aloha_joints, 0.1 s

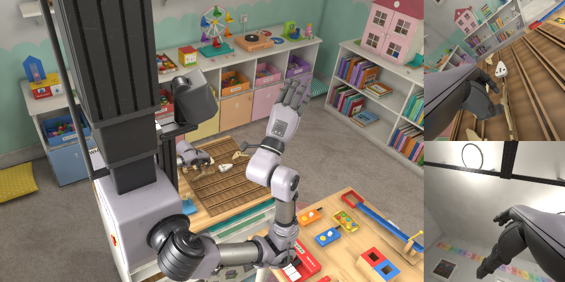R joints 57 6 132 -152 57 -170, 461 -76 855, 87 49 4, -3 -3 100, 96, tips 15 -12 123, 26 105 124, 5 106 125, -16 106 122, -40 102 103. L joints 4 30 81 22 -47 13, 501 505 76, 4 0 -100, -97 -24 -4, 13, tips 15 -26 124, 22 -66 126, 5 -44 74, -11 -40 66, -27 -37 60. Torso joints 579. Base. Camera -152 -683 1388, 39 66 -64, 87 -50 2
[0.061, 0.520, 1.421, 0.386, -0.829, 0.229, 0.14, 0.015, -0.026, 0.124, 0.022, -0.066, 0.126, 0.005, -0.044, 0.074, -0.011, -0.040, 0.066, -0.027, -0.037, 0.060, 1.000, 0.101, 2.301, -2.650, 1.000, -2.965, 1.00, 0.015, -0.012, 0.123, 0.026, 0.105, 0.124, 0.005, 0.106, 0.125, -0.016, 0.106, 0.122, -0.040, 0.102, 0.103, 0.579, 0.000, 0.000, 0.000]

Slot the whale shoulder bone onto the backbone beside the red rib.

[0.069, 0.505, 1.383, 0.373, -0.804, 0.219, 0.14, 0.015, -0.026, 0.124, 0.022, -0.066, 0.126, 0.005, -0.044, 0.074, -0.012, -0.040, 0.066, -0.027, -0.037, 0.060, 1.000, 0.101, 2.301, -2.650, 1.000, -2.965, 1.00, 0.015, -0.012, 0.123, 0.026, 0.105, 0.124, 0.005, 0.106, 0.125, -0.016, 0.106, 0.122, -0.040, 0.102, 0.103, 0.579, 0.000, 0.000, 0.000]
